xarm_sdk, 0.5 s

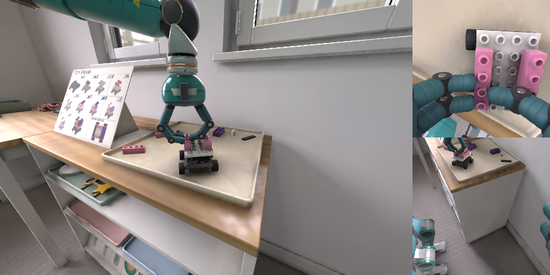R 363 -304 294, 22 82 -52, 97 -23 5, 126, tips 0 -75 146, 12 74 147, -12 74 147. L 382 281 78, 1 0 -100, 73 -68 0, 10, tips 0 14 129, 12 -13 130, -12 -13 130. Base. Head 38 22. Camera 171 57 212, 73 57 -37, 62 -79 0
right.set_servo_cartesian([362.9, -303.7, 294.1, 174.9, -58.4, 81.0])
right.set_gripper_position(850)
right.move_thumb(0.0, -74.9, 145.6)
right.move_index(11.5, 73.6, 146.7)
right.move_middle(-11.5, 73.6, 146.7)
left.set_servo_cartesian([381.6, 280.8, 78.3, 179.9, -0.3, 46.8])
left.set_gripper_position(66)
left.move_thumb(0.0, 14.3, 129.0)
left.move_index(11.5, -12.6, 130.1)
left.move_middle(-11.5, -12.6, 129.9)
base.move(0.0, 0.0, 0.0)
head.move(38.1, 22.0)

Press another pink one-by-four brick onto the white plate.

right.set_servo_cartesian([364.0, -303.3, 294.2, 174.9, -58.4, 80.9])
left.set_servo_cartesian([381.4, 280.9, 71.2, 180.2, -0.1, 46.8])
left.set_gripper_position(0)
left.move_thumb(0.0, 4.3, 123.6)
left.move_index(11.5, -3.1, 126.5)
left.move_middle(-11.5, -3.1, 126.5)
base.move(0.0, 0.1, 0.0)
